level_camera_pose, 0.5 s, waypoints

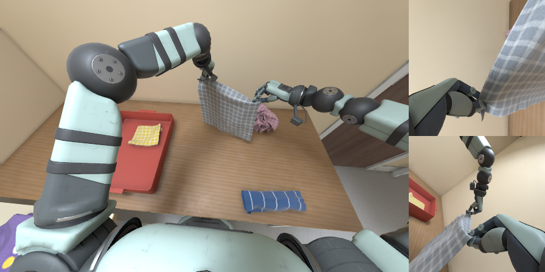R 197 345 409, -45 81 37, -63 -58 52, 0, tips 14 36 105, 23 41 105, 6 40 104, -8 36 47. L -5 346 550, -30 93 21, -57 0 -82, 0, tips 15 -37 104, 24 -43 106, 4 -35 104, -8 -36 47. Base. Head 5 55. Camera 638, 0 82 57, 100 0 0
R549586352455581537437442552000t500500500i500500500m500500500r500500500 L499587388470593521443500418000t500500500i500500500m500500500r500500500 B500500500 E500500

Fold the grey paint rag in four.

R543592346456582537437442552000t501522490i493489495m498493496r500500501 L495592380470593522443501418000t501480490i493512495m500506496
